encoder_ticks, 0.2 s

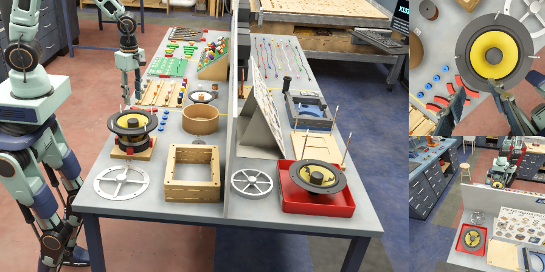R joints -16 11 -4 128 1 42 39, 382 77 192, 1 0 -100, -47 -88 -1, 49. Torso joints 437. Base. Camera 757 -1196 831, -6 85 -53, 99 10 4
1867,2168,2002,3500,2063,2520,2495,49,437,0,0,2048

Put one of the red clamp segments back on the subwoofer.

1813,2175,2044,3494,2051,2518,2514,49,437,0,0,2048
